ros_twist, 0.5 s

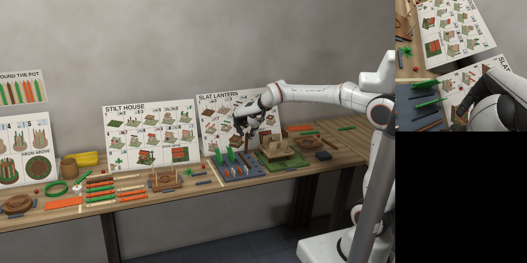R 626 208 156, 21 -18 -96, 78 63 5, 6, tips 22 46 176, 22 86 178, 9 62 105, -14 58 93, -30 55 85. Base. Camera -592 793 871, 85 -25 -46, -29 -96 -1

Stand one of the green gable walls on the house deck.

twist: {linear: {x: 0.012, y: 0.048, z: -0.034}, angular: {x: 0.02, y: -0.01, z: 0.71}}
gripper: {position: 0.006}
thumb: {thumb_x: 0.000, thumb_y: 0.000, thumb_z: 0.000}
index: {index_x: 0.000, index_y: 0.000, index_z: 0.000}
middle: {middle_x: 0.000, middle_y: 0.000, middle_z: 0.000}
ring: {ring_x: 0.000, ring_y: 0.000, ring_z: 0.000}
little: {little_x: 0.000, little_y: 0.000, little_z: 0.000}
cmd_vel: {linear: {x: 0.000, y: 0.000}, angular: {z: 0.000}}
